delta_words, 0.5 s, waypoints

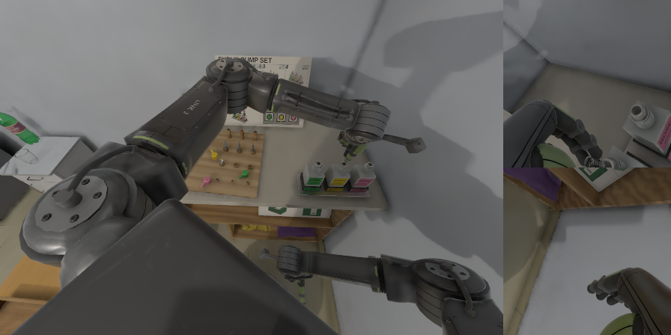R 193 732 52, 23 75 -62, 59 40 70, 96, tips 15 -12 123, 21 106 124, 4 106 125, -13 107 122, -28 104 102. L 302 442 372, 0 100 -1, -53 -1 -85, 4, tips 16 -37 124, 24 -55 125, 7 -57 125, -10 -41 59, -21 -40 54. Base. Head 37 53. Camera 1418, 0 80 60, 100 0 0

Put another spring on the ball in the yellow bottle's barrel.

R right 0t500500500i500500500r500500500 L right 1 down 10 near 1 tipaway 1 close 4t500495498i499503499m500504498r500501501l500500500 B500500500
